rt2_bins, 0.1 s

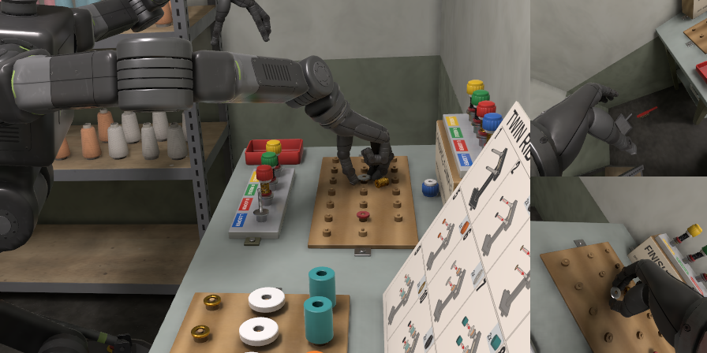R 637 -203 24, 4 0 -100, 97 25 4, 23, tips 15 27 124, 24 66 126, 6 65 126, -10 40 66, -22 39 59. L 468 252 196, 0 0 -100, -100 0 0, 96, tips 15 12 123, 21 -106 124, 4 -106 125, -13 -107 122, -28 -104 102. Base. Camera 363 -1309 508, 8 92 -39, 99 -12 -7

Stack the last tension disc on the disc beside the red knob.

0 128 128 128 128 128 128 238 128 128 128 128 127 128 128 127 128 128 128 128 128 128 128 128 128 128 128 128 128 0 128 128 128 128 128 128 128 128 128 128 128 128 128 128 128 128 128 128
